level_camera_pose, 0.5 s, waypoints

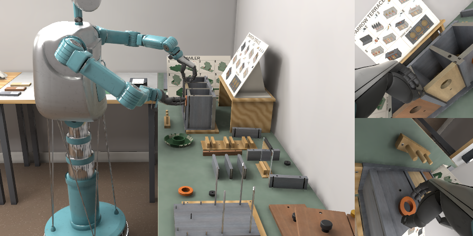R 38 638 1911, 100 0 5, -4 51 86, 56, tips 15 11 124, 24 82 125, 6 82 125. L 70 578 2099, 0 100 0, -100 0 -4, 15, tips 15 -32 124, 23 -62 125, 7 -62 125. Base. Camera 788, 1 36 93, 100 -2 0
R509660728600500505496551586056t500500500i500500500m500500500 L517645775500600500400500496015t500500500i500500500m500500500 B500500500

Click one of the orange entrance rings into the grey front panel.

R512660728600500505496550586054t500503500i500498500m500498500
